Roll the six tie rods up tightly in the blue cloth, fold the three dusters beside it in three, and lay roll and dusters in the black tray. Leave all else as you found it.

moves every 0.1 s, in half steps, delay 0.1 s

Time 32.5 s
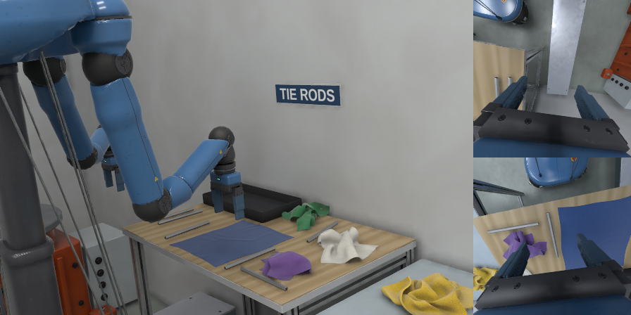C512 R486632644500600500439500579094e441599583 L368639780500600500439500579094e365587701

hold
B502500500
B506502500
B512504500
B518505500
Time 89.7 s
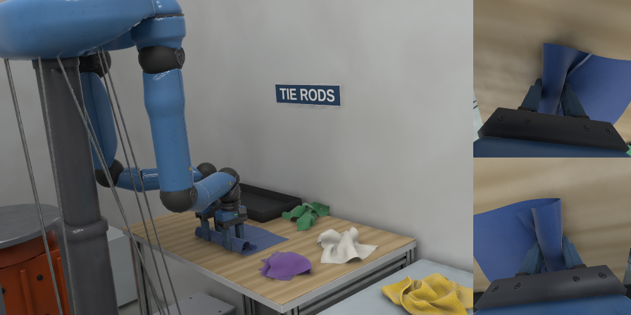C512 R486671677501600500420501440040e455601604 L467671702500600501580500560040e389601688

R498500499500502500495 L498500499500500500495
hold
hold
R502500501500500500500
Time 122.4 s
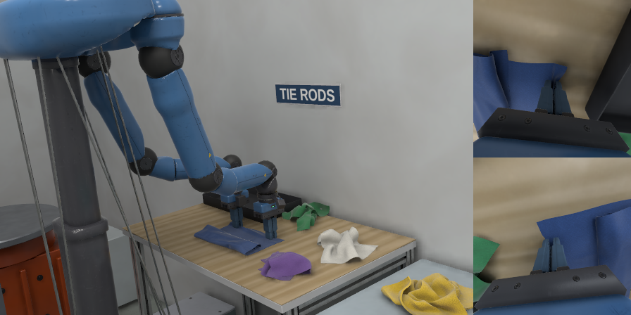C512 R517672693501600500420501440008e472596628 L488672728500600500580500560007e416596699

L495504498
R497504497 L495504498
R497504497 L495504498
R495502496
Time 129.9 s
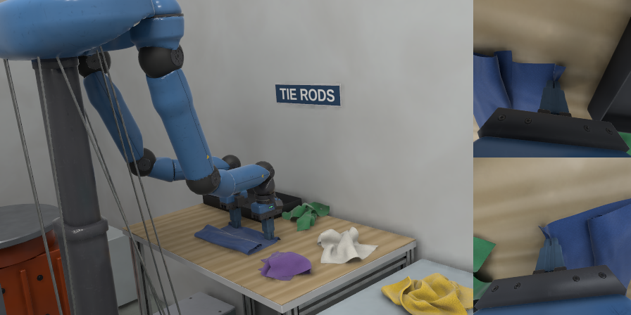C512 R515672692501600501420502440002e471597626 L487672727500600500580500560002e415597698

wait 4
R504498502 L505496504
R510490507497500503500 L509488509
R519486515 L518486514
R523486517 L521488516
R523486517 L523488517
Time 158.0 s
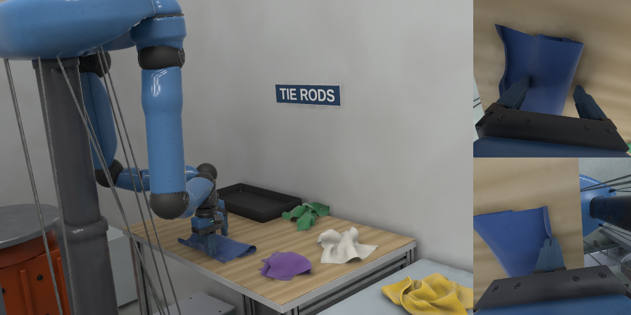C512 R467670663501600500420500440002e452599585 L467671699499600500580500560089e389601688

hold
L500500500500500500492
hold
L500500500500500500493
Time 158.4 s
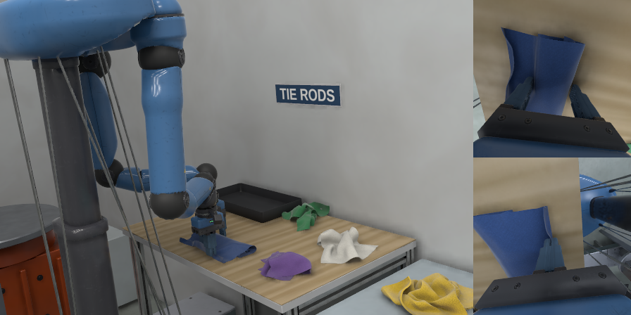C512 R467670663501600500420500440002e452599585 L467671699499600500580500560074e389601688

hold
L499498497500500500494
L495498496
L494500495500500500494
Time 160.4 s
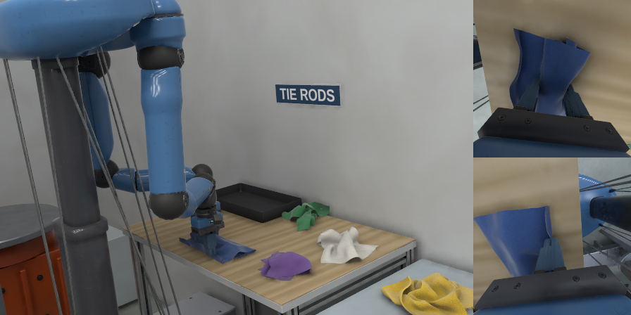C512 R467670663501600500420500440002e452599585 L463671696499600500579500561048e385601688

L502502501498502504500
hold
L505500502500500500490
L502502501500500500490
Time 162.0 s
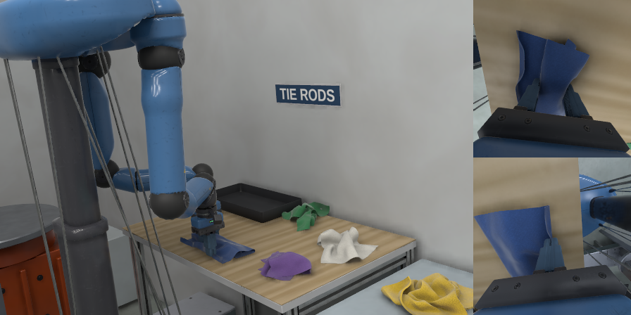C512 R467670663501600500420500440002e452599585 L464670696500600500580500560047e385601688

hold
hold
hold
hold
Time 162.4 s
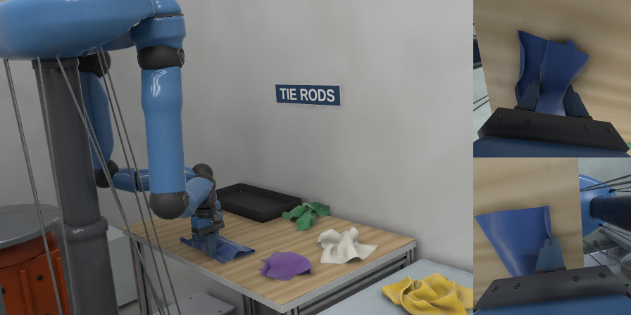C512 R467670663501600500420500440002e452599585 L464670696500600500580500560047e385601688

hold
hold
hold
R496500500500504500500 L502506501
R493500501500508500500 L503506503
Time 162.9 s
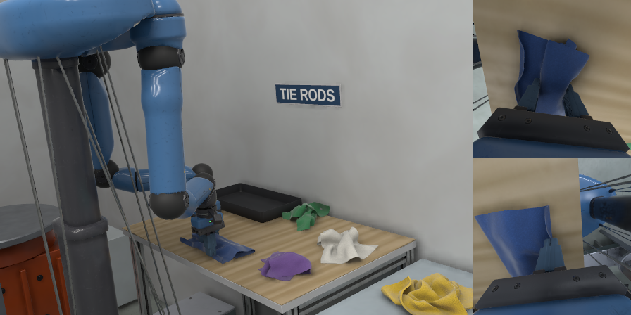C512 R467670663501600500420500440002e452599585 L464670696500600500579500561047e385601688

R493500501500510500500 L505504504
R493500501500510500500 L506504505
R493500501500510500500 L506504505
R492500503500510500500 L506504505
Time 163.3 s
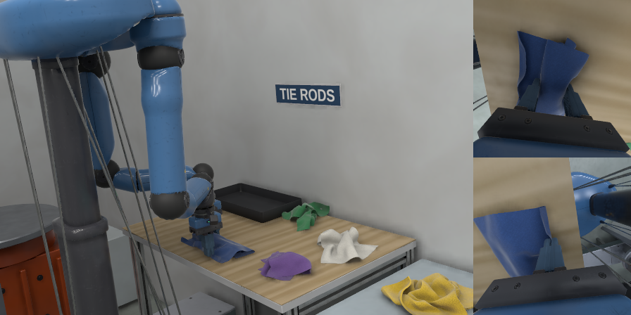C512 R466670663501600500416501446002e452599585 L464670696500600500580500560047e386601688

R490500502500510500500 L506506505
R491500500499510502500 L506506507
R493500501499510502500 L504504506
R495500502500510500500 L505506504
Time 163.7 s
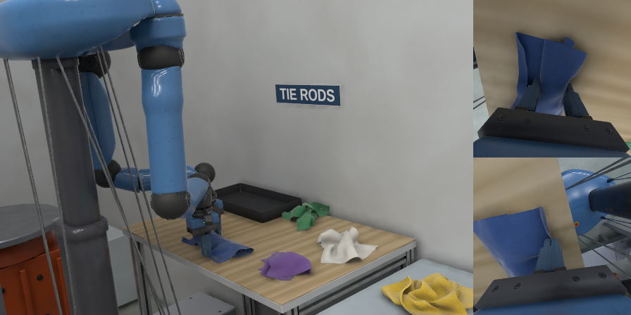C512 R463670663501600500412500452002e453599585 L466670697500600500580500560047e387601688

hold
R499500502502502501500
L501506503
R500500500
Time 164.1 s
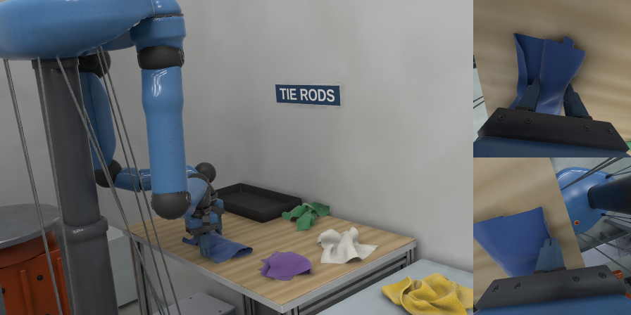C512 R463670663500600500410501456002e453599585 L466670698500600500580500560046e388601688

hold
hold
hold
L501508503500500500490
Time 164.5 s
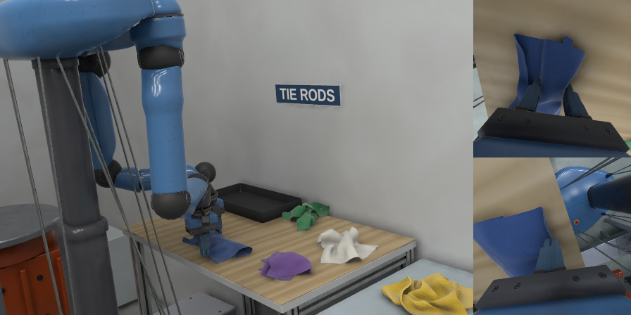C512 R462670663500600501410501457002e453599584 L466670698500600501580500560040e388601688

L502502501500500500490
L500500500500500500490
hold
L500502500500500500490
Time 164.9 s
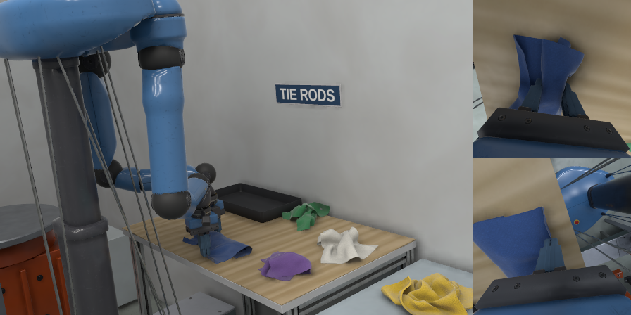C512 R463670663500600500410500457002e453599584 L466671698500600500580500560038e388601688

L502500501500500500490
L500500500500500500490
hold
hold
hold
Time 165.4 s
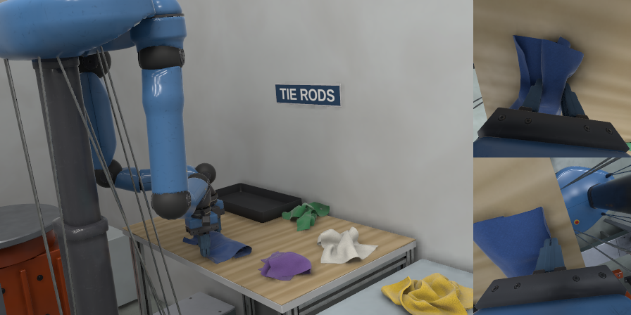C512 R463670663500600500410500457002e453599584 L466671698500600500580500560038e388601688

hold
hold
hold
hold
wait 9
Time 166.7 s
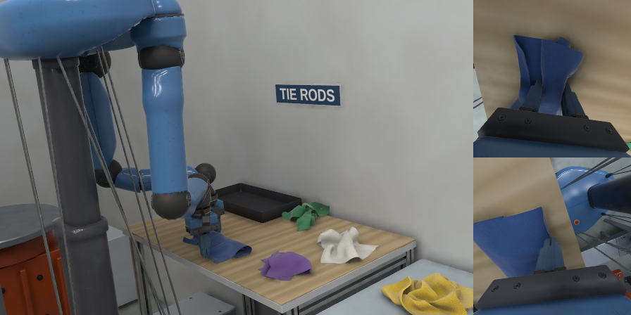C512 R463670663500600500410500457002e453599584 L466671698500600500580500560038e388601688

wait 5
R498498499500500500510
R499498497500500500514
R497500497
R495500496498502499518
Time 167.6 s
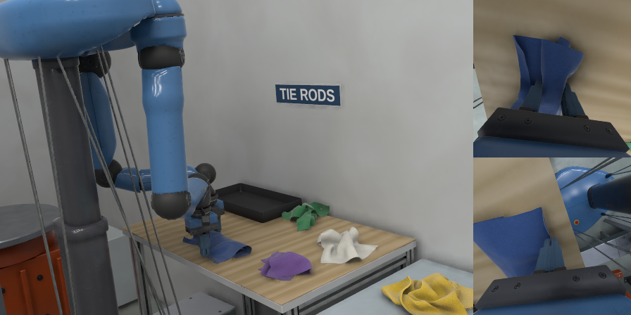C512 R462670663500600500410500456002e453599584 L466671698500600500580500560038e388601688

R495498496
R496494498500500500510
R496482498
R498468499500500500511
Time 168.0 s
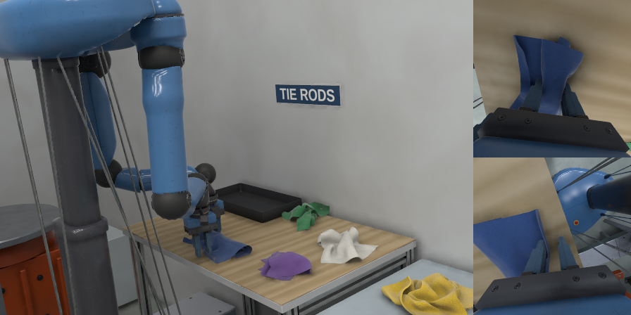C512 R461669662501600500410500457026e453599584 L466671698500600500580500560038e388601688

R505462502500498500500
R513464506500496500513
R527476512500494500500
R539488520500490500511
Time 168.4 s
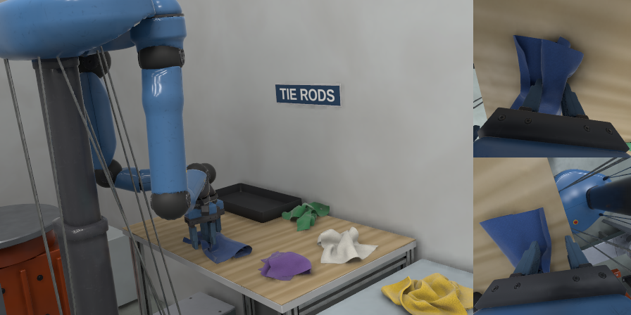C512 R463661663500600500411500455051e453599583 L466671698500600500580500560038e388601688

R545496522500488500500
R547498523500490500512
R546498520500490500500
R546498520500488500512
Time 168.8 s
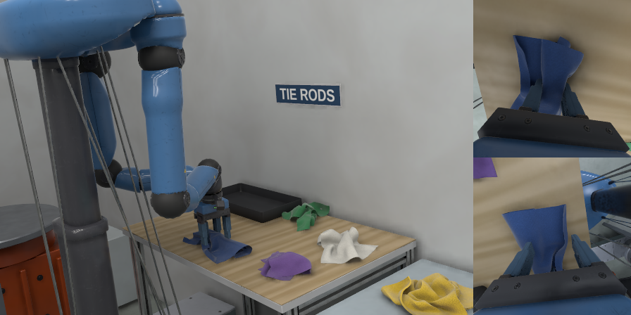C512 R473660668500600500415500448074e452600590 L466671698500600500580500560038e388601688

R544500519499488497500
R542504519499490497500
R528512515500494500500
R516518509
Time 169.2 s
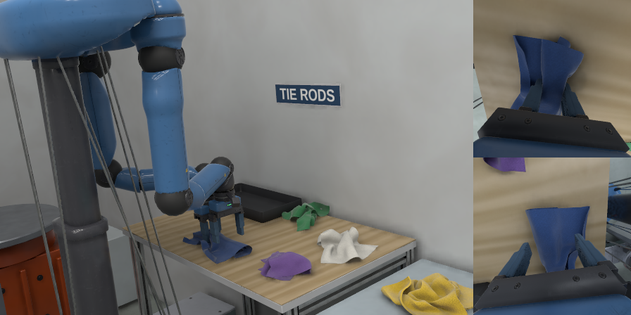C512 R483661672500600500419500441086e453601597 L466671698500600500580500560038e388601688

R507522503501498498500 L500500500
R503524499501498498503
R498524499500500500503
R498524499500500500503
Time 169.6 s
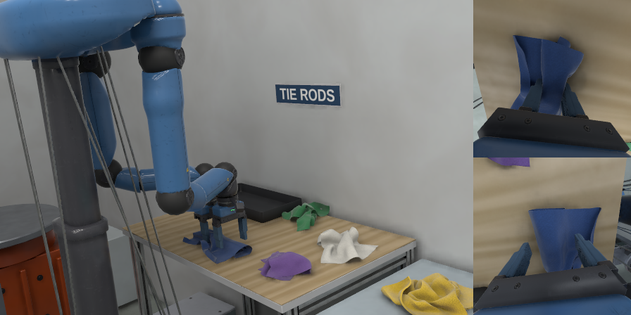C512 R484666673500600500420500440086e454601599 L466671698500600500580500560038e388601688

R500524500500500500503
R500522500
R500514500
hold
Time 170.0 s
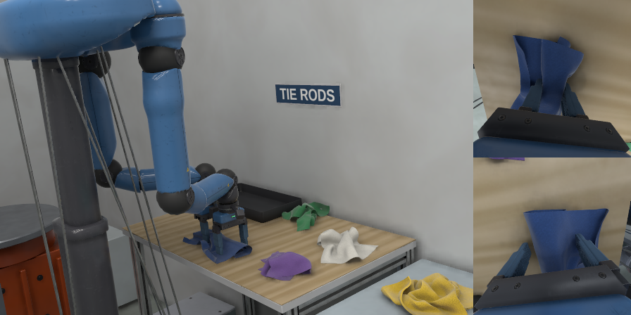C512 R484671673500600500420500440089e454601600 L466671698500600500580500560038e388601688

hold
R500498500500500500491
hold
R501500503
hold
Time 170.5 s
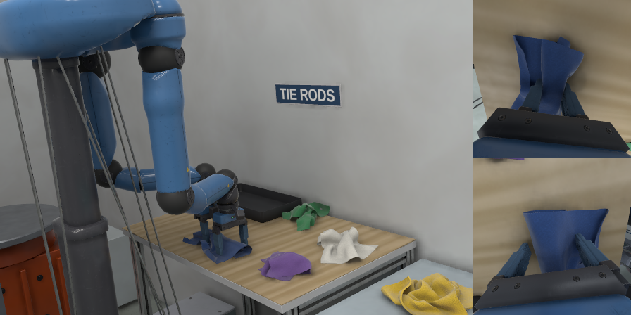C512 R484671673500600500420500440088e454601600 L466671698500600500580500560038e388601688

hold
hold
R500498500500500500492
hold
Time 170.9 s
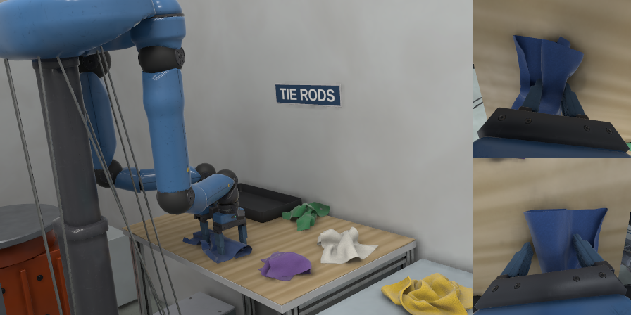C512 R484672673500600500420500440073e454601600 L466671698500600500580500560038e388601688

R502500501
R502500501500500500493
hold
R500500500500500500494
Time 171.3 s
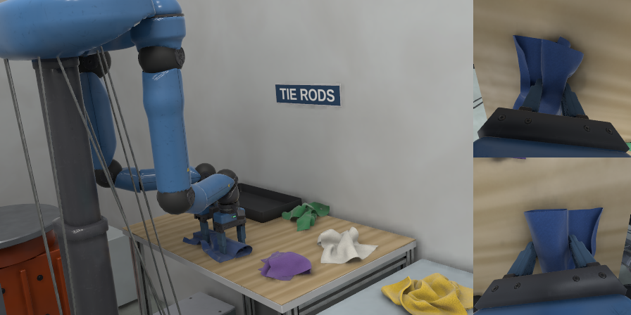C512 R484671673500600500420500440065e454601600 L466671698500600500580500560038e388601688

hold
hold
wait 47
R502500501500500500495
hold
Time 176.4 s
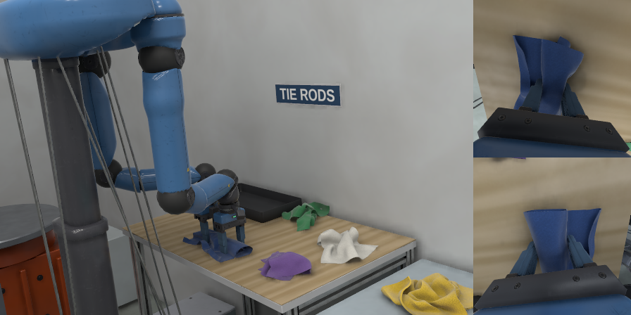C512 R485672673500600500420500440059e454601600 L466671698500600500580500560038e388601688

hold
hold
hold
hold
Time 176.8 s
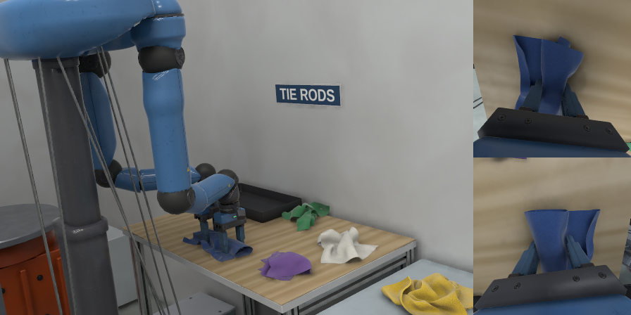C512 R485672673500600500420500440054e454601600 L466671698500600500580500560038e388601688

hold
hold
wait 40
L498502499499498502490
hold
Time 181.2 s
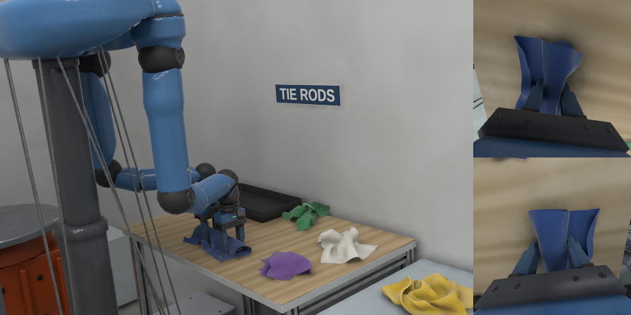C512 R485671673500600500420500440054e454601600 L467670698500600501580499560034e388601688

R500500500500500500496
hold
R502500501
hold
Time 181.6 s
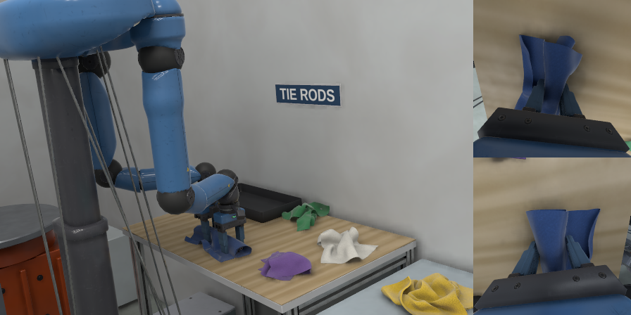C512 R485672673500600500420500440054e454601600 L467670698500600501580500561031e388601688

hold
hold
hold
hold
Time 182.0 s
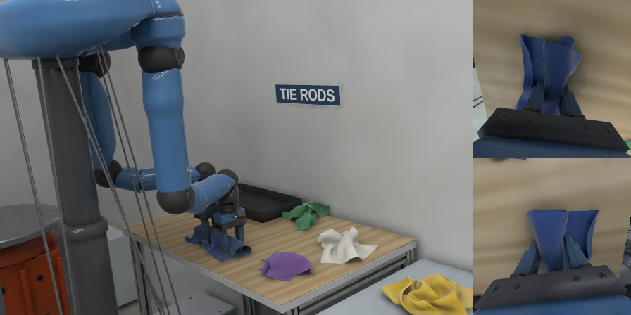C512 R485672673500600500420500440050e454601600 L467670698500600501580500561031e388601688

hold
hold
hold
hold
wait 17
